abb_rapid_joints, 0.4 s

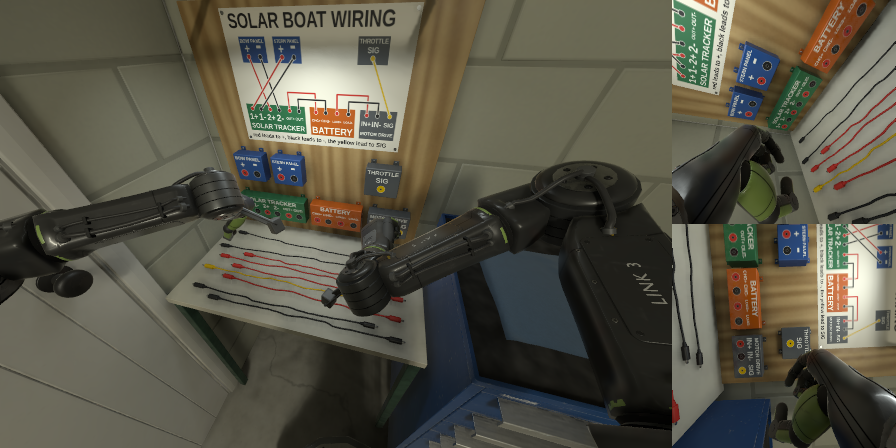R joints 103 21 -115 125 29 -115 74, 482 -149 217, 42 -71 -57, 90 27 33, 13, tips 17 27 106, 18 65 107, 6 44 74, -10 40 66, -21 39 59. L joints 94 45 -89 111 47 -90 45, 541 235 222, 11 47 -88, -99 17 -4, 10, tips 17 -29 106, 18 -65 108, 6 -43 74, -10 -40 66, -22 -39 60. Torso joints 406. Base. Head -2 39. Camera 109 -2 586, 77 -3 -63, -3 -100 0
T_ROB_R: MoveAbsJ [102.9,21.3,-114.9,125.2,29.0,-114.9,73.9], vmax, fine, tool0;
T_ROB_R: g_MoveTo 12.9;
T_ROB_R: Set_thumb [16.8,26.6,105.7];
T_ROB_R: Set_index [17.6,65.4,106.7];
T_ROB_R: Set_middle [6.0,43.6,73.6];
T_ROB_R: Set_ring [-10.1,40.4,65.5];
T_ROB_R: Set_little [-21.2,39.1,59.4];
T_ROB_L: MoveAbsJ [94.5,45.5,-89.2,110.9,46.9,-89.9,45.4], vmax, fine, tool0;
T_ROB_L: g_MoveTo 10.1;
T_ROB_L: Set_thumb [17.4,-28.9,106.2];
T_ROB_L: Set_index [17.7,-64.8,107.7];
T_ROB_L: Set_middle [6.3,-43.3,74.0];
T_ROB_L: Set_ring [-10.0,-40.2,66.2];
T_ROB_L: Set_little [-21.6,-39.1,59.6];
Set_torso [405.6];
Set_base [0.0,0.0,0.0];
Set_head [-1.9,39.1];

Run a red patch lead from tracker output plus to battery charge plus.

T_ROB_R: MoveAbsJ [101.4,12.3,-121.9,116.8,48.9,-115.8,89.8], vmax, fine, tool0;
T_ROB_R: g_MoveTo 9.2;
T_ROB_R: Set_thumb [17.9,30.9,105.4];
T_ROB_R: Set_index [18.4,61.0,106.0];
T_ROB_R: Set_middle [5.9,43.7,74.2];
T_ROB_R: Set_ring [-10.2,39.8,66.0];
T_ROB_R: Set_little [-20.8,38.6,59.4];
T_ROB_L: MoveAbsJ [88.1,47.9,-97.7,110.4,32.2,-83.9,43.7], vmax, fine, tool0;
T_ROB_L: g_MoveTo 10.5;
T_ROB_L: Set_thumb [17.4,-28.7,106.3];
T_ROB_L: Set_index [17.2,-65.2,108.1];
T_ROB_L: Set_middle [6.2,-43.5,73.5];
T_ROB_L: Set_ring [-10.1,-40.2,66.2];
T_ROB_L: Set_little [-21.3,-39.1,59.7];
Set_base [0.1,0.2,0.0];
Set_head [-1.9,39.0];
